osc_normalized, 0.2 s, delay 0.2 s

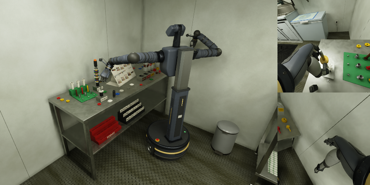R 330 -430 1184, 0 0 -100, 87 -50 0, 96, tips 15 -12 123, 21 106 124, 4 106 125, -13 107 122, -28 104 102. L 130 750 993, 20 36 -91, 86 -50 -1, 15, tips 17 -25 107, 17 -66 108, 6 -45 63, -10 -43 56, -22 -42 51. Base. Camera -1304 966 1613, 82 -35 -46, -38 -92 2

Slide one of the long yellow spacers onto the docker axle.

[0.000, 0.000, 0.000, 0.000, 0.000, 0.000, -1.00, 0.000, 0.000, 0.000, 0.000, 0.000, 0.000, 0.000, 0.000, 0.000, 0.000, 0.000, 0.000, 0.000, 0.000, 0.000, 0.002, 0.002, -0.202, 0.000, 0.000, 0.000, 1.00, 0.000, 0.000, 0.000, 0.000, 0.000, 0.000, 0.000, 0.000, 0.000, 0.000, 0.000, 0.000, 0.000, 0.000, 0.000, 0.000, 0.000, 0.000]
